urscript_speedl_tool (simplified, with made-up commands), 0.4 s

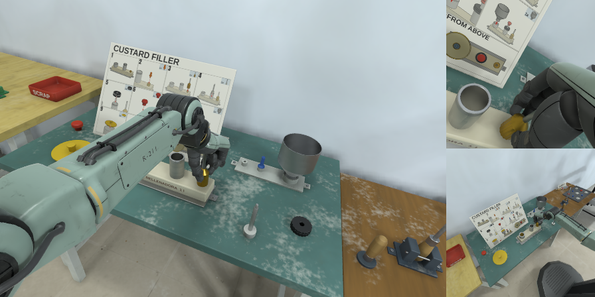R -3 457 522, -1 100 0, 56 0 83, 20, tips 12 36 148, 32 74 149, 8 77 150, -14 50 69. Camera 545, 7 58 81, 99 -11 0

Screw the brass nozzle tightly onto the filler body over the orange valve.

speedl(in_tool([0.001, -0.001, 0.001, 0.00, 0.00, -0.22]), a=5)
rq_move(242)
set_thumb([0.007, 0.001, -0.001])
set_index([-0.001, -0.003, -0.001])
set_middle([0.000, 0.000, 0.000])
set_ring([0.000, 0.003, -0.003])
